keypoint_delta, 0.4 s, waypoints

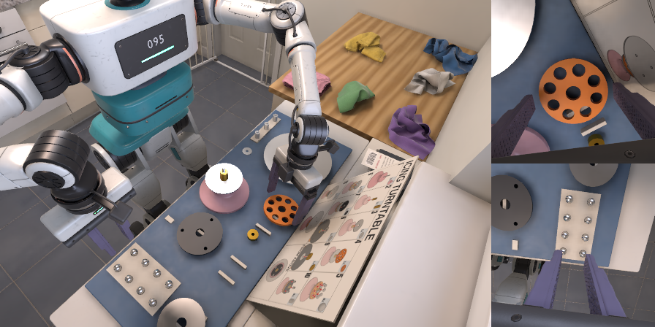R -233 561 240, 0 100 0, -62 0 -78, 32. L 134 695 414, -9 99 -12, 50 -6 -87, 112. Base. Camera 746, 3 78 62, 100 -4 0

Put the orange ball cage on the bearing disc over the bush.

R500500500 L497518497502500501502501501 B500500500
